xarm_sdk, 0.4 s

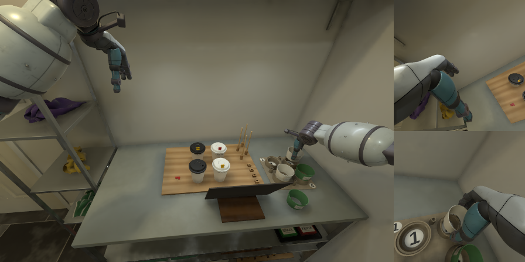R 737 -671 107, -1 -1 -100, 69 -73 0, 75, tips 22 10 154, 34 105 155, 10 105 155. L 743 196 561, 0 0 -100, -100 0 0, 119, tips 22 14 152, 30 -130 154, 6 -130 154. Base. Camera 139 -10 748, 81 -10 -58, -12 -99 0
right.set_servo_cartesian([736.7, -670.7, 106.8, -180.0, 0.5, 43.4])
right.set_gripper_position(536)
right.move_thumb(21.9, 9.6, 153.5)
right.move_index(34.1, 105.5, 154.8)
right.move_middle(9.5, 104.6, 154.7)
left.set_servo_cartesian([743.5, 196.2, 560.8, 179.9, 0.2, -90.0])
left.set_gripper_position(850)
left.move_thumb(21.5, 13.6, 151.9)
left.move_index(29.9, -129.6, 153.6)
left.move_middle(5.8, -130.1, 154.5)
base.move(0.0, 0.0, 0.0)

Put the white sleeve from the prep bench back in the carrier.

right.set_servo_cartesian([736.5, -670.4, 100.4, -180.3, 0.4, 43.5])
right.set_gripper_position(530)
right.move_thumb(22.0, 10.1, 153.5)
right.move_index(33.3, 104.6, 154.8)
right.move_middle(9.6, 104.2, 154.7)
left.set_servo_cartesian([742.9, 196.0, 561.3, 179.9, 0.2, -90.0])
base.move(0.1, -0.1, 0.0)
